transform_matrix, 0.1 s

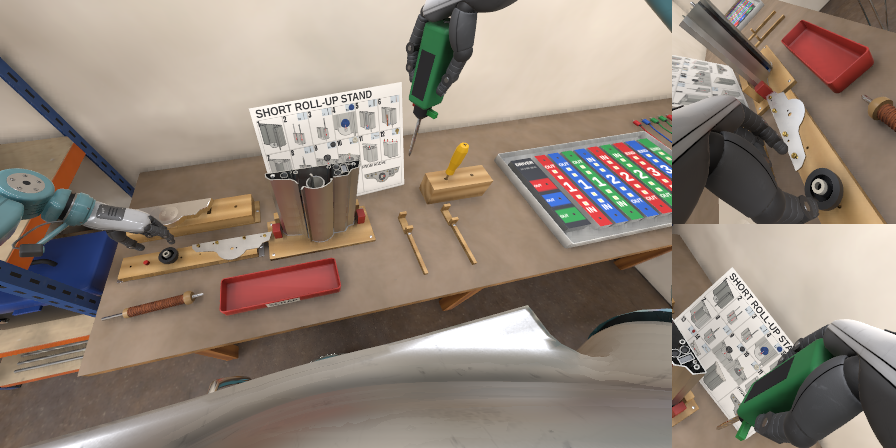R 471 -253 427, 0 0 -100, 95 31 0, 36, tips 15 20 124, 24 71 125, 7 71 125. L 499 336 103, 0 -1 -100, 0 100 -1, 35, tips 15 -12 125, 15 -81 126, 6 -44 74. Base. Camera 119 -17 624, 53 -13 -84, -24 -97 0
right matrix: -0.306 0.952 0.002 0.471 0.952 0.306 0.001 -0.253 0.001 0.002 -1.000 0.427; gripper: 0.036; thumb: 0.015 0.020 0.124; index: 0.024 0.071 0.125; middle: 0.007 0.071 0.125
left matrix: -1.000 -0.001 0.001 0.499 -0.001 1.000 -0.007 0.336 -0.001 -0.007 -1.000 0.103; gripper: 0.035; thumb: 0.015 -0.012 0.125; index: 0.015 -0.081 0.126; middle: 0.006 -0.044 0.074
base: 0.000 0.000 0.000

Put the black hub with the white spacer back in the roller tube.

right matrix: -0.306 0.952 0.002 0.470 0.952 0.306 0.001 -0.253 0.000 0.002 -1.000 0.428; gripper: 0.021; thumb: 0.017 0.051 0.115; index: 0.021 0.054 0.120; middle: 0.006 0.055 0.119
left matrix: -1.000 -0.002 0.004 0.500 -0.002 1.000 -0.002 0.340 -0.004 -0.002 -1.000 0.094; gripper: 0.036
